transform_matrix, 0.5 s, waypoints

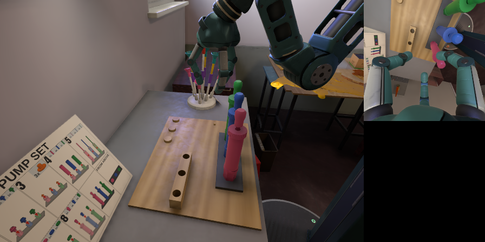R 403 237 344, 0 0 -100, -99 -16 0, 59, tips 0 -38 152, 33 19 152, -33 19 152. Base. Camera 218 687 549, 45 -69 -56, -85 -53 -2
matrix: 0.162 -0.987 0.001 0.403 -0.987 -0.162 0.001 0.237 -0.001 -0.001 -1.000 0.344; gripper: 0.059; thumb: 0.000 -0.038 0.152; index: 0.033 0.019 0.152; middle: -0.033 0.019 0.152
base: 0.000 0.000 0.000

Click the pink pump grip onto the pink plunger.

matrix: 0.162 -0.987 0.001 0.403 -0.987 -0.162 0.001 0.237 -0.001 -0.001 -1.000 0.339; thumb: 0.000 -0.037 0.153
